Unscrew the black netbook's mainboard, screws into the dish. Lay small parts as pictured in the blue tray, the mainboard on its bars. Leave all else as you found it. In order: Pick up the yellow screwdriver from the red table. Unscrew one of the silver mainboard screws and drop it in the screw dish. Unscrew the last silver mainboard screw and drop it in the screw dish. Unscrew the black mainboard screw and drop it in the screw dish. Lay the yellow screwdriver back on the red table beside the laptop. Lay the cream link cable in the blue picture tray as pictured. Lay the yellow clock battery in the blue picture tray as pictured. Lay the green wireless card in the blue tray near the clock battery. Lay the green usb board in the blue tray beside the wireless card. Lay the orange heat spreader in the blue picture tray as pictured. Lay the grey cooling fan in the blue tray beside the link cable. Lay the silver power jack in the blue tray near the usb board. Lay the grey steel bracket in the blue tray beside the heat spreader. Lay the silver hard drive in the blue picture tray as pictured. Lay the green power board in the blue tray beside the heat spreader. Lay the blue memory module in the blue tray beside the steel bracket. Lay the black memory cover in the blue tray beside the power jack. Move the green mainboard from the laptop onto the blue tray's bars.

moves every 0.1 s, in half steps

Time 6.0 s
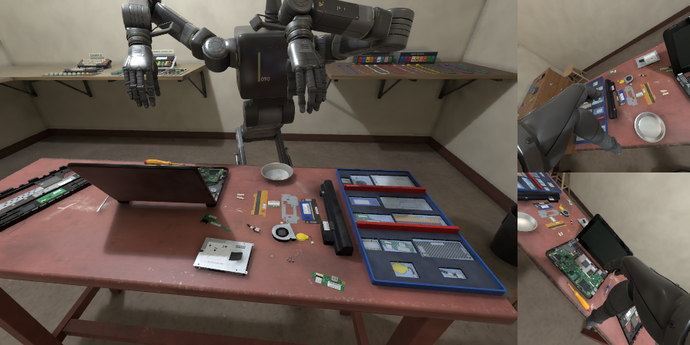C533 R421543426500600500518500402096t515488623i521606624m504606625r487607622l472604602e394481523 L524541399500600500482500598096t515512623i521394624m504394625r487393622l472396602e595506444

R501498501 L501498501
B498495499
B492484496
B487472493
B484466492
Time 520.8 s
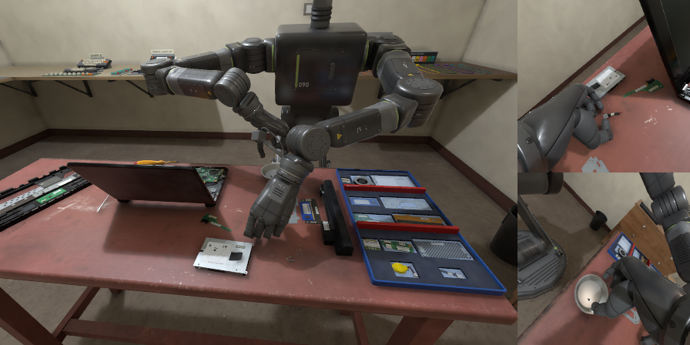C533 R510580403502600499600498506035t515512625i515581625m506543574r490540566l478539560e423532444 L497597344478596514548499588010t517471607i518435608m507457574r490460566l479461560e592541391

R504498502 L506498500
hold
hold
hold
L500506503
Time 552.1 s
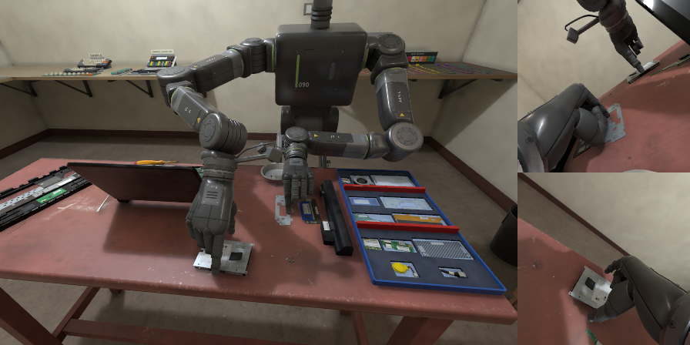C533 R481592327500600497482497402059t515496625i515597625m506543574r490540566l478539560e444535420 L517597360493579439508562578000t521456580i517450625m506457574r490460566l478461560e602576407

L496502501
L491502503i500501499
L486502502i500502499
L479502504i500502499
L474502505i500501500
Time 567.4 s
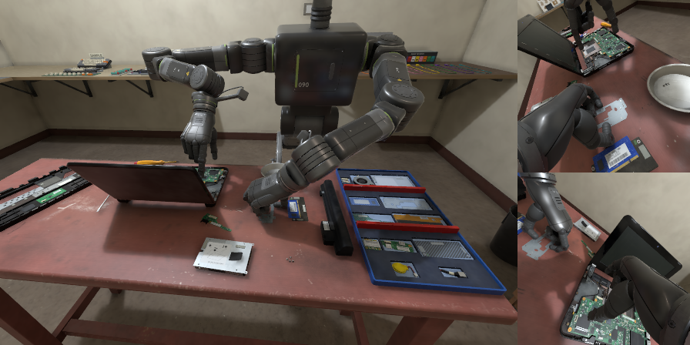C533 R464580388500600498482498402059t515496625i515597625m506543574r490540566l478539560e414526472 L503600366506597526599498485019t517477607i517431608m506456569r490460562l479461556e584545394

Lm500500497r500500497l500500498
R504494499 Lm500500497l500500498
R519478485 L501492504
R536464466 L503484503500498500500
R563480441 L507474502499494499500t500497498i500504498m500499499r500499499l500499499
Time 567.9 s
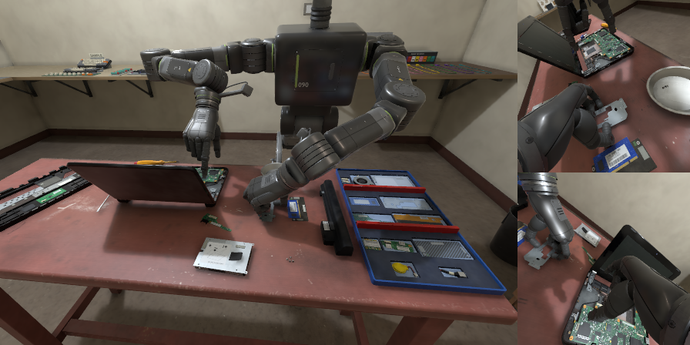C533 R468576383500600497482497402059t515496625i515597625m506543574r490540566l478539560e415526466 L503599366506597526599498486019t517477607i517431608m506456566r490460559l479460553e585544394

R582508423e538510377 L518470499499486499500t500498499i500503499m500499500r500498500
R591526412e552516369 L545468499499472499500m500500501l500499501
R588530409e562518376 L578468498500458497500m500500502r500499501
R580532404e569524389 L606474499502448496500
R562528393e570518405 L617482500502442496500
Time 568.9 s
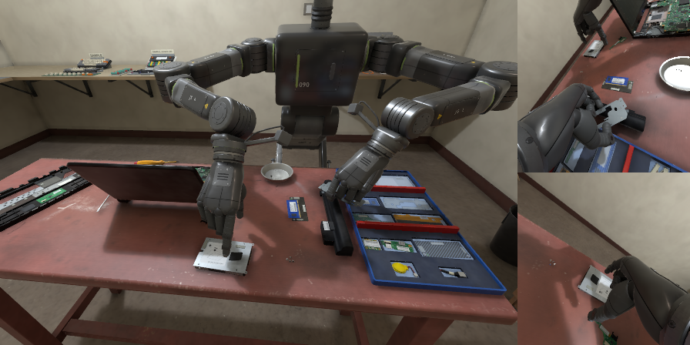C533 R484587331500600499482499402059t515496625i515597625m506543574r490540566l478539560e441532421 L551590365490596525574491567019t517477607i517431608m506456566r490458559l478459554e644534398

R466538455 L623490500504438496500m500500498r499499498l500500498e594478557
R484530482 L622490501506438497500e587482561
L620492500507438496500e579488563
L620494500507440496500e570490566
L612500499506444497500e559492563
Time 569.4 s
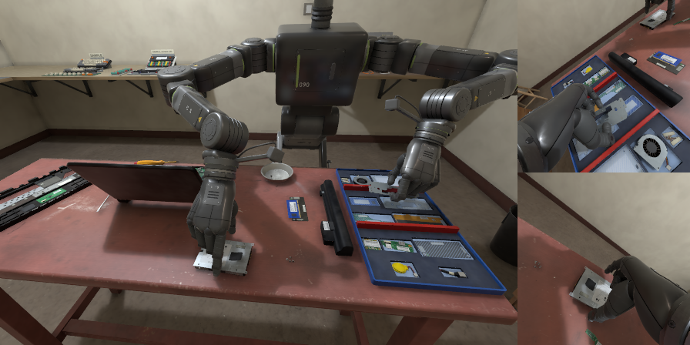C533 R481592327499600498482498402059t515496625i515597625m506543574r490540566l478539560e444535419 L582588364479596521528485595019t517477607i517431608m506456565r489457558l478459552e666530414

L581520501504458499500
L547534500503472500500i501505498
L517528501501488499500t499497499i500504499m500500501r500501501l501500501
L506510500m500500502r500501502l501500502
hold
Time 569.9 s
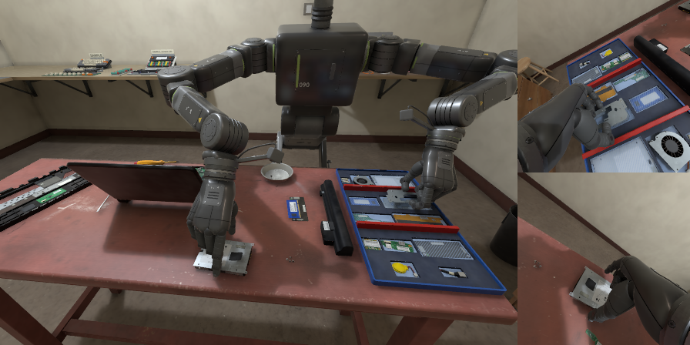C533 R481592327499600498482498402059t515496625i515597625m506543574r490540566l478539560e444535419 L591594364476595519512484598019t516477607i517431608m506456566r490458559l478459553e672531421

Lm500500502
hold
R499498501
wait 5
L497498503
R497498503
hold
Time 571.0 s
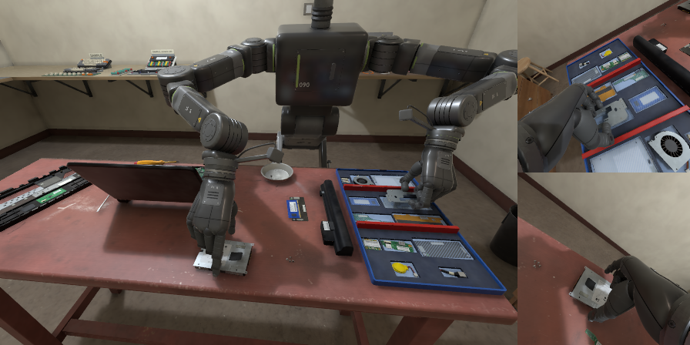C533 R481592327499600498482498402059t515496625i515597625m506543574r490540566l478539560e444535419 L590594364477595519512484598019t516477607i517431608m506456567r490458560l479459554e672531421

hold
hold
R497500503499500499500
R494504503500500497500
R494510503
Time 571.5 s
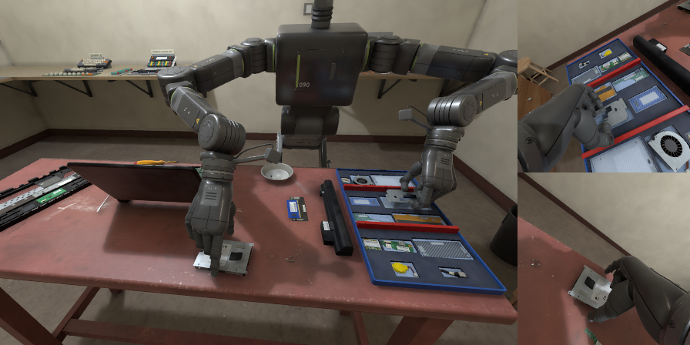C533 R480593327500600498482498402059t515496625i515597625m506543574r490540566l478539560e443535420 L590594364477595519512484598019t516477607i517431608m506456567r490458560l479459554e672531421

R497512503
R500512503
R500510503
hold
hold
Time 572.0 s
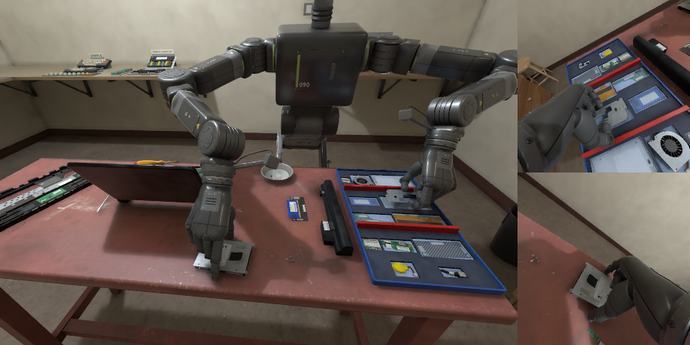C533 R480596327500600498482498402057t515497625i515596626m506543574r490540566l478539560e443537420 L590594364477595519512484598019t516477607i517431608m506456567r490458560l479459554e672531421

hold
Rt500502500i500498500
Rt500504500i500496500
Ri500496500
Rt500504500i500496500
Rt500504500i500496500
Ri500496500
Rt500504500i500496500
Ri500501500
Rt500504500i500501500
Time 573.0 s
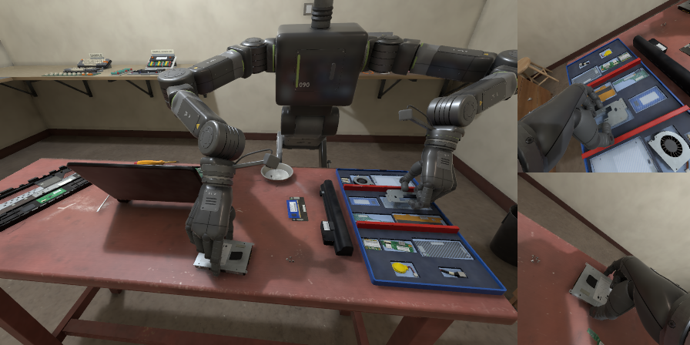C533 R480596327500600498482498402047t515504625i515590626m506543574r490540566l478539560e443537420 L590594364477595519512484598019t516477607i517431608m506456567r490458560l479459554e672531421

hold
Rt500504500
Rt500504500
Rt501500500
Rt501504500i501495500l501500499
Rt501508500i501490500m500500497r500500497l501500497
Rt501511500i501488501
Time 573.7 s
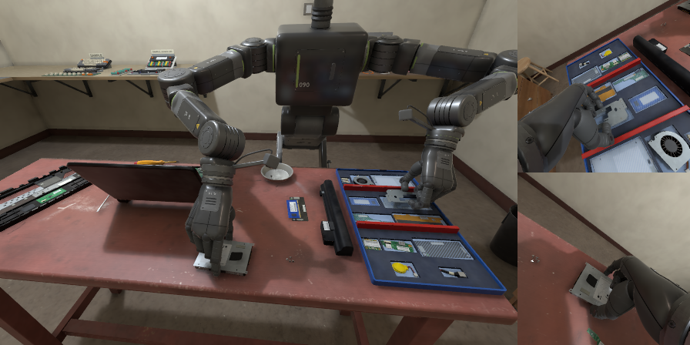C533 R480596327500600498482498402044t515506624i515588625m506543572r490540564l479539558e443537420 L590594364477595519512484598019t516477607i517431608m506456567r490458560l479459554e672531421

Rt500511500m500500497r500500497
R500498500t500513499i500489500m500500497r500500497l501501497
Rm500500497
Rm500500497r500500497
Rt501512500m500500497r500501497l500500498
hold
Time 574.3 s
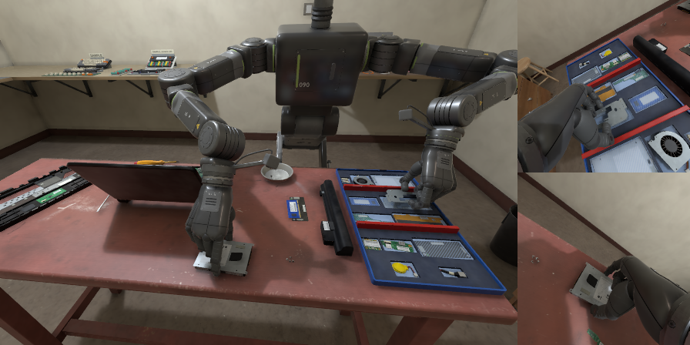C533 R480596327500600498482498402043t515507624i515588625m506543567r490540559l479540554e444537420 L590594364477595519512484598019t516477607i517431608m506456567r490458560l479459554e672531421

Ri501488500m500500497r500501497l500500498
hold
hold
Rm500501498r500501499l500501499
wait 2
Rm500501499r499501499l500501499 L499506501500498500500
L497512500
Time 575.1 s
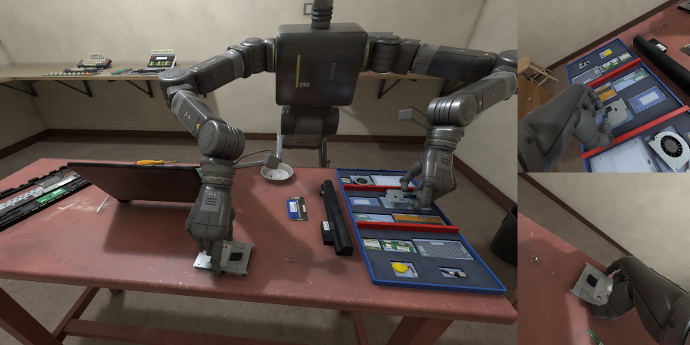C533 R480596327500600498482498402044t515507624i515588626m506545563r490542557l478541551e444537420 L590594364476595519511484598019t516477607i517431608m506456567r490458560l479459554e672531420

L497514500
L499508501
hold
hold
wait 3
Lt500499499i500502499
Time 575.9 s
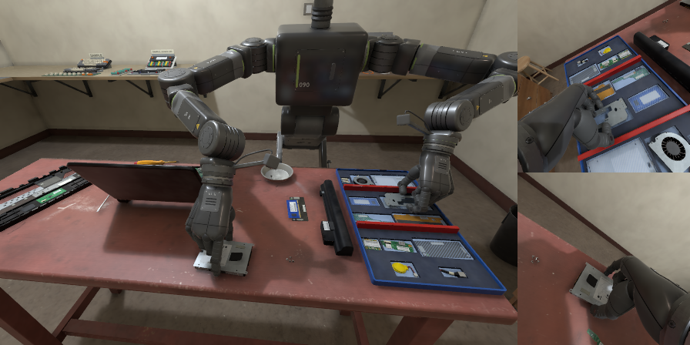C533 R480596327500600498482498402044t515507624i515588626m506545563r490542556l478542551e444537420 L590597364476595519511484598019t516477607i517431608m506456567r490458560l479459554e671532420

Lt500501500i500501500
Li500499500
Lt500502500i500498500
Lt500503500i500495500m500500501r500500501
Li499495500m500501504r500500502l500501502
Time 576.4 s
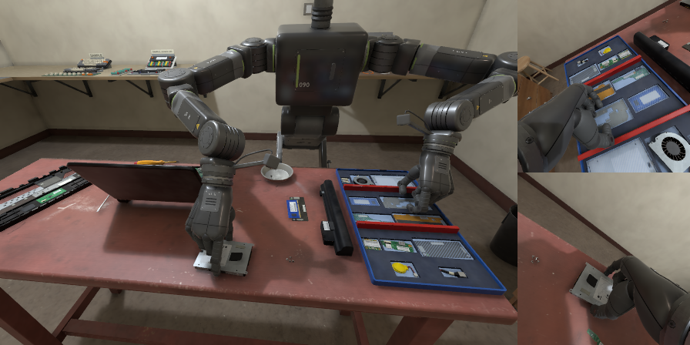C533 R480596327500600498482498402044t515507624i515588626m506545563r490542556l478542551e444537420 L590597364476595519511484598022t516479607i517429608m506456568r490458560l479459554e671532420

Lt500502499i499497499m500501505l500501504
Lm500500505r500500502
Li500500499r500500502l501501503
Lm500500502r500500502l500500502
Lr500500502
Ll500500501
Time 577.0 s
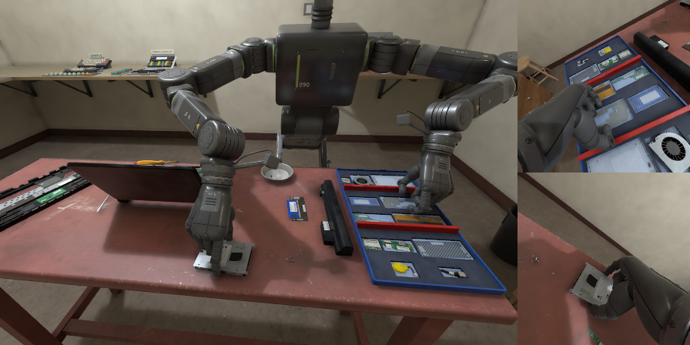C533 R480596327500600498482498402044t515507624i515588626m506545563r490542556l478542551e444537420 L590597364476595519511484598025t516481606i516426607m506457574r490458564l478461559e671532420

Lr500501501
Lr500501501
Ll501500500
Lr500501501
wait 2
R504484502499500501500
R508468503
R514452512
R519448529e486472508
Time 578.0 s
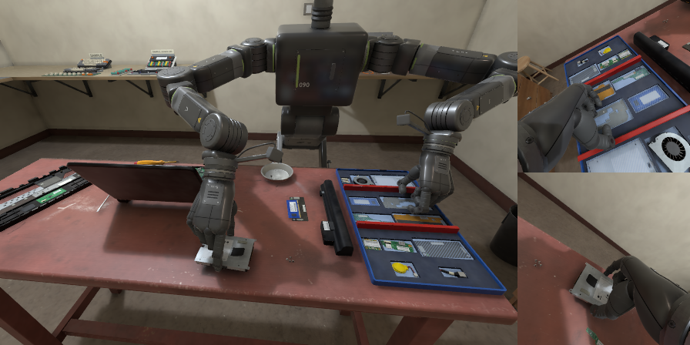C533 R481591328500600498482498402044t515507624i515588626m506545563r490542556l478542551e443535420 L590597364476595519511484598025t516481606i516426607m506457574r490460566l479461559e671532420

R536460562
R552478594
R547488615
R527484623e457494545
R492478623e444486563
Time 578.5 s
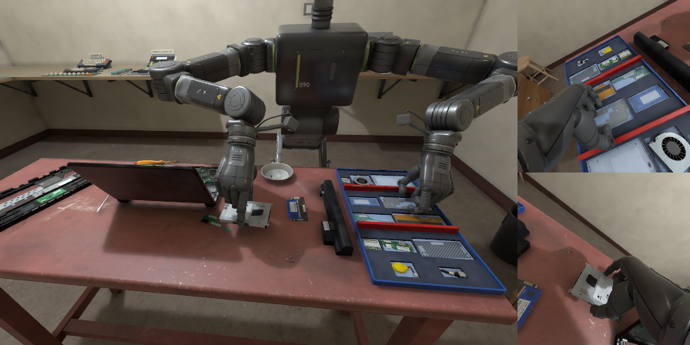C533 R491585351500600497482497402044t515507624i515588626m506545563r490542556l478542551e435532428 L590597364476595519511484598025t516481606i516426607m506457574r490460566l479461559e671532420

R459472618e436482581
R431468608e432480602
R419462598e435474615
R411462592
R412472588
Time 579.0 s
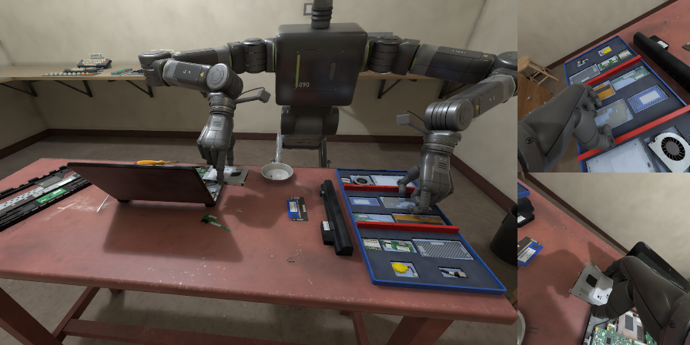C533 R475577377500600497482497402044t515507624i515588626m506545562r490542556l478542551e419526454 L590597364476595519511484598025t516481606i516426607m506457574r490460566l479461559e671532420

R427500571
R447526552
R474526527
R491510511
hold
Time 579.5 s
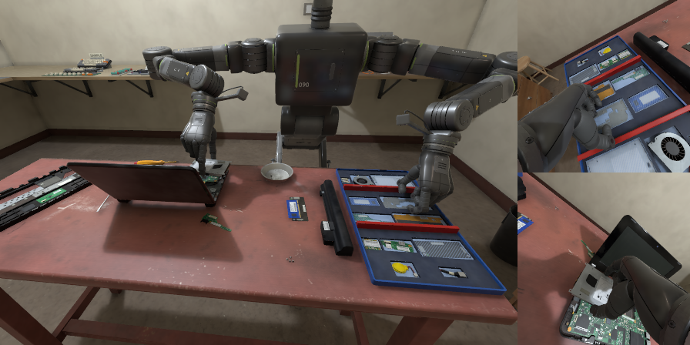C533 R463580388500600497482497402044t515507624i515588626m506545562r490542556l478542551e414526472 L590597364476595519511484598025t516481606i516426607m506457574r490460566l479461559e671532420

hold
hold
R508496500 L500482503
R517496498 L501466501
R527496497 L501444501499500501500
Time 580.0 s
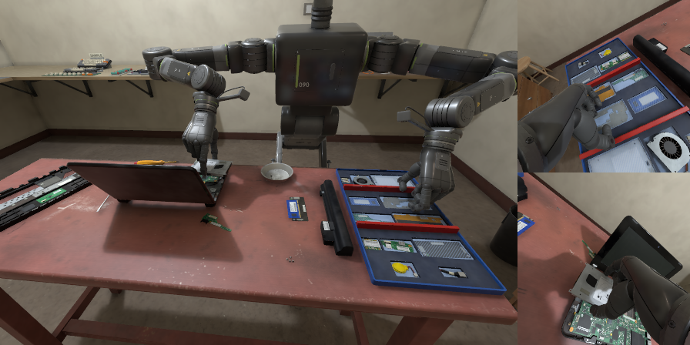C533 R465580388500600498482498402044t515507624i515588626m506545562r490542556l478542551e414526471 L590593364476595519511484598025t516481606i516426607m506457574r490460566l479461559e671531420

R535498497 L503434500
R561498495 L501434501
R582498491 L501448501e500478500
R587496490 L501468501e500482500
R571496491501500499500
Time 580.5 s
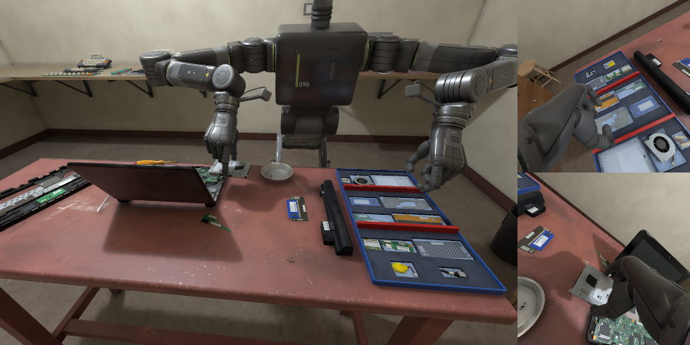C533 R481580386500600498482498402044t515507624i515588626m506545562r490542556l478542551e418528455 L590580364476595518511484598025t516481606i516426607m506457574r490460566l479461559e672526421

R541496497
R514496500
hold
hold
hold
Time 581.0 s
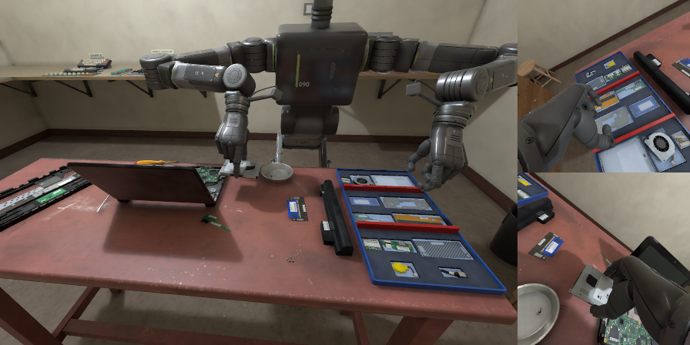C533 R486580386500600498482499402044t515507624i515588626m506545562r490542556l478542551e421529450 L590580364476595518511484598025t516481606i516426607m506457574r490460566l479461559e672526421

B500502497
B498508487
B496517472
B494525457
R508494503499500501500 B493533445
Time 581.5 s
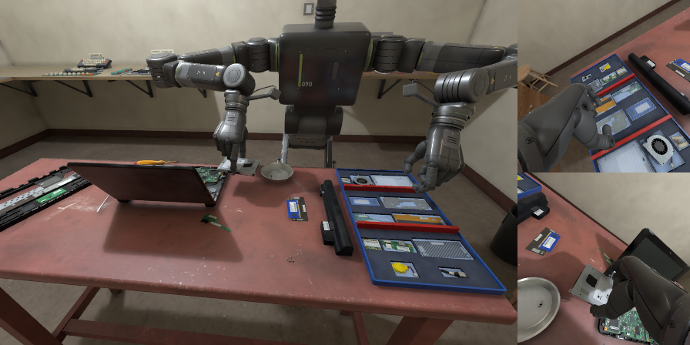C533 R484580391501600499474499403044t515507624i515588626m506545562r490542556l478542551e424529460 L587580362477595520518484597025t516481606i516426607m506457574r490460566l479461559e673526413

R504496502 B493539436
B493543430
B492544427
B492544426
B493541430
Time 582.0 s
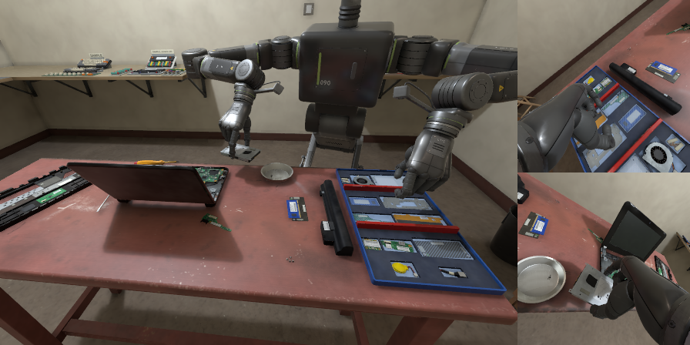C533 R484580412500600498451498413044t515507624i515588626m506545562r490542556l478542551e443529494 L576580358483595525542484589025t516481606i516426607m506457574r490460566l479461559e672526385

B493537437
Rt502513500i500489500r500501500 B494531447
B495524459
B496517472
B498508487
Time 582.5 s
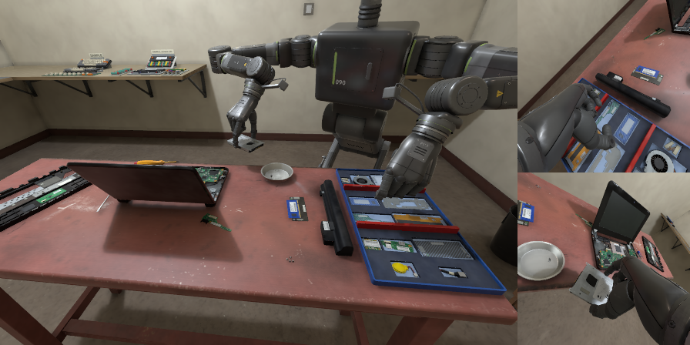C533 R487580427499600498436498423044t516507625i515588625m506545562r490543556l478542551e462529515 L567580356488595528558484580025t516481606i516426607m506457574r490460566l479461559e667526366

L497496503500500500500
Rt500512499
hold
hold
L504498502
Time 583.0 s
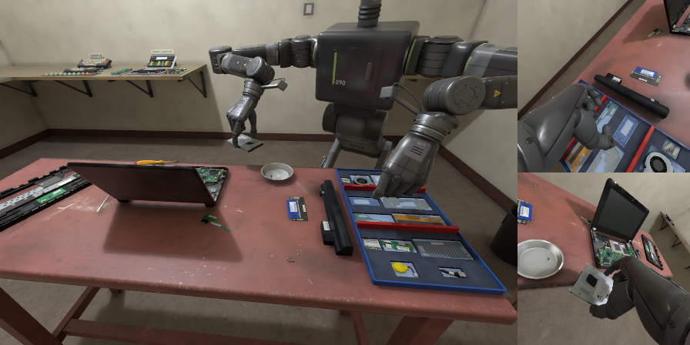C533 R487580427499600498435498424044t516507624i514588625m506545562r490543556l478542551e462529515 L566580356488595528558484580025t516481606i516426607m506457574r490460566l479461559e666526365

hold
Rt499512500
hold
hold
L480476502500498503500t500499500
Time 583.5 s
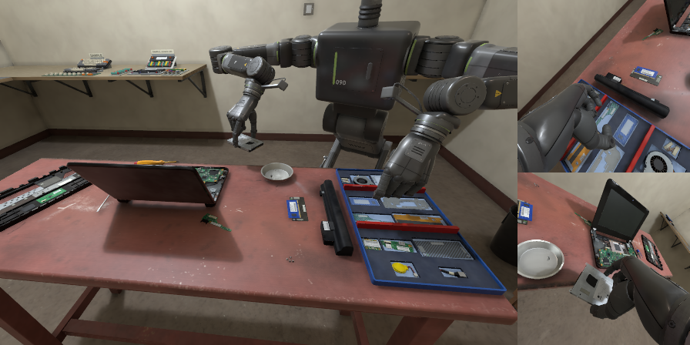C533 R487580427499600498435498424044t515507625i514588625m506545562r490543556l478542551e462529515 L567580356488595528558484580025t516481606i516426607m506457574r490460566l479461559e666526365

L455458501500496506500t500498500i500503500m500500499r500500499l500500499
L419470499501496507500i500502500m500499500r500500501l500501500
L394498498501494507500t500499500m500499500r501500500l501500500
L378516499501494510500t500497499i500503499m500500498r500499498l500500498
L378520499500492511500t500501500i500501500m500501500r500499500l500499500e392516484
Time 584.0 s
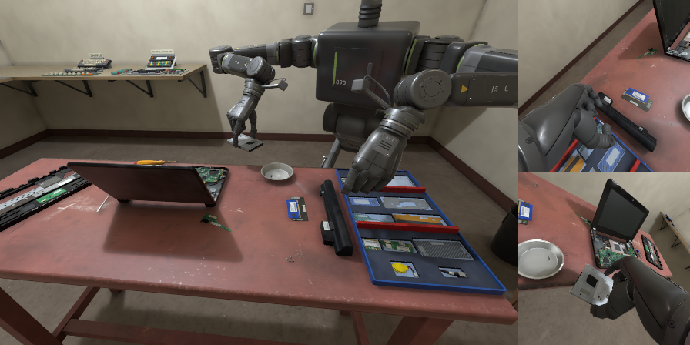C533 R487580427499600498435498424044t515507625i514588625m506545562r490543556l478542551e462529515 L545577356481594528556486582022t516479606i517428607m506456574r490460565l479461559e648527360

L381522499500492511500t500498500i500503500m500501499r500500499l500500499e393518491
L380522500500492511500t501500501i500498501m500500502r500500502l500500502e390520499
L380524500500492511500e392526508
L378522499498492513500r500500501e392526516
L380524497498492513500e393526523
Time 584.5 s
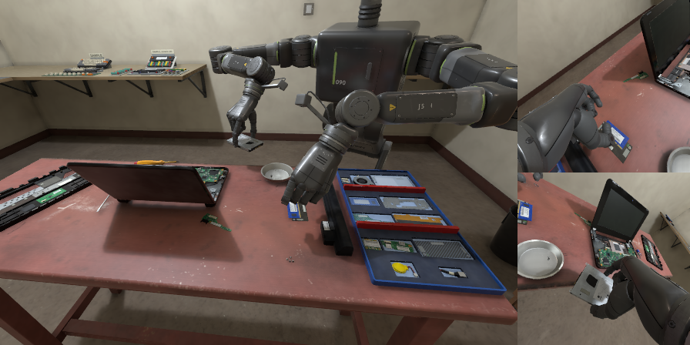C533 R487580427499600498435498424044t515507625i514588625m506545562r490543556l478542551e462529516 L513583355471592527552491585021t517478607i517428608m506456574r490459566l478461560e620532360

L377522497500494511500e389526533
L378524496500492511500e390526543
L380522497498492513500e386524554
L383526498498492513500e386524566
L388530498498492513500e386524580
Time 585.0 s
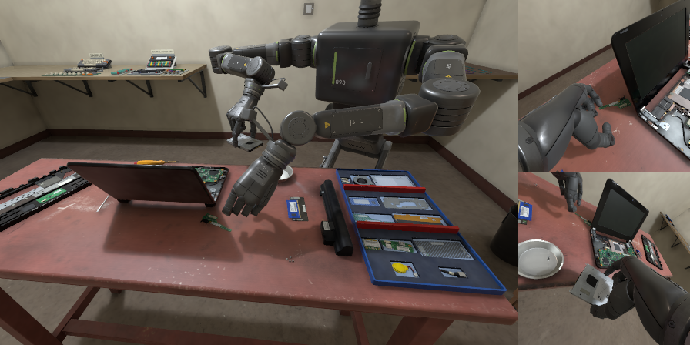C533 R487580427499600498435498424044t515507625i514588625m506545562r490543556l478542551e462529516 L481589355461588526547495588021t517478607i517427608m506456575r490459566l478461560e591538372

L421542497498494510500
L456546497498496507500
L487532495
hold
hold
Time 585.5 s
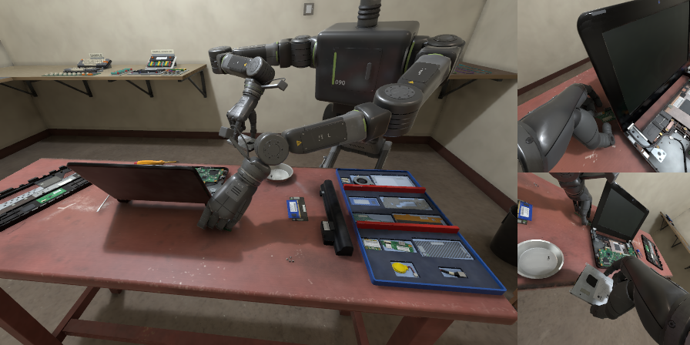C533 R487580427499600498435498424044t515507625i514588625m506545562r490543556l478542551e462529515 L470598354456587525545497589021t517478607i517427608m506456575r490459566l478461560e578543383

hold
hold
hold
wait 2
L506496500
hold
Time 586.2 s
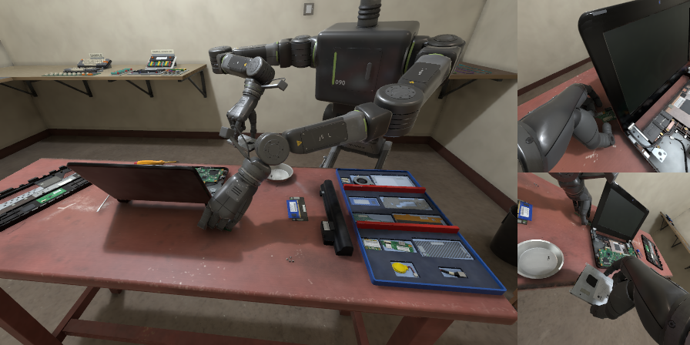C533 R487580427499600498435498424044t515507625i514588625m506545562r490543556l478542551e462529515 L470598354456587524545498589021t517478607i517427608m506456575r490459566l478461560e579543383

hold
hold
L500506500
L499512501500498500500
L500514503
L501508501
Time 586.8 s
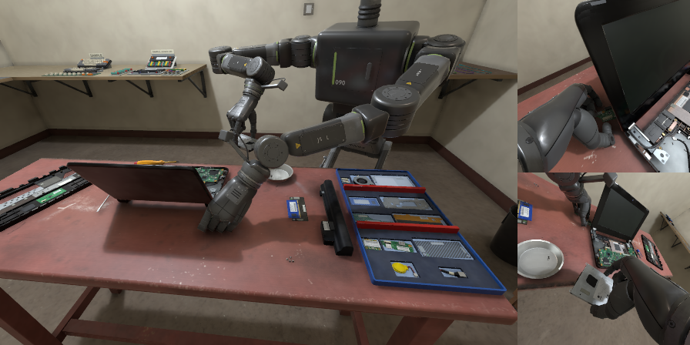C533 R487580427499600498435498424044t515507625i514588625m506545562r490543556l478542551e462529515 L469600354456587524544497590021t517478607i517427608m506456575r490459566l478461560e577544385

hold
hold
hold
L504502502499498501500
Li499500501
